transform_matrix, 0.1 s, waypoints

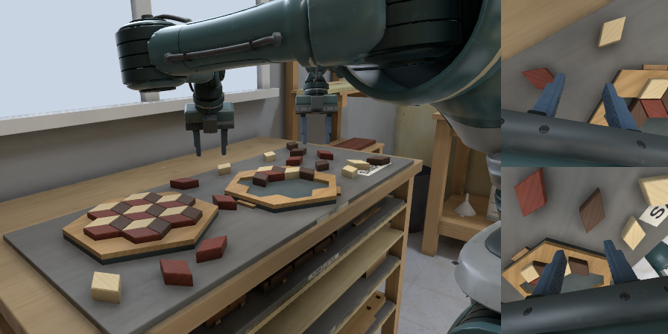R 522 -164 100, -19 17 -97, -67 -74 0, 51. L 607 120 104, 33 -19 -93, -50 -86 0, 51. Base. Camera -160 575 314, 77 -58 -28, -61 -80 -2
right matrix: 0.714 -0.673 -0.193 0.522 -0.650 -0.739 0.174 -0.164 -0.260 0.001 -0.966 0.100; gripper: 0.051
left matrix: 0.800 -0.502 0.328 0.607 -0.466 -0.865 -0.187 0.120 0.377 -0.003 -0.926 0.104; gripper: 0.051
base: 0.000 0.000 0.000

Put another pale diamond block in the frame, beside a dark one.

right matrix: 0.776 -0.619 -0.117 0.564 -0.613 -0.785 0.086 -0.224 -0.146 0.005 -0.989 0.099
left matrix: 0.800 -0.502 0.327 0.652 -0.465 -0.865 -0.190 0.067 0.379 0.000 -0.926 0.094
base: 0.001 0.000 -0.001
